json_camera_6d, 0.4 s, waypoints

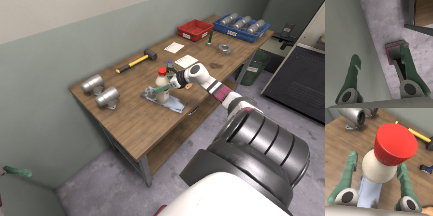R -4 -123 765, -74 10 67, 43 -69 58, 100. L -517 264 508, 0 64 77, 69 -55 46, 100. Camera 626, 0 -64 -77
{"right": {"position": [-0.004, -0.123, 0.765], "rotation": [-0.515, -0.717, -0.469, 0.432, -0.690, 0.581], "gripper": 0.100}, "left": {"position": [-0.517, 0.264, 0.508], "rotation": [-0.723, -0.530, 0.443, 0.691, -0.554, 0.464], "gripper": 0.100}}

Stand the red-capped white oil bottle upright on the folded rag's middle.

{"right": {"position": [0.007, -0.121, 0.758], "rotation": [-0.516, -0.717, -0.469, 0.432, -0.690, 0.581], "gripper": 0.100}, "left": {"position": [-0.517, 0.264, 0.508], "rotation": [-0.723, -0.530, 0.443, 0.691, -0.555, 0.464], "gripper": 0.100}}
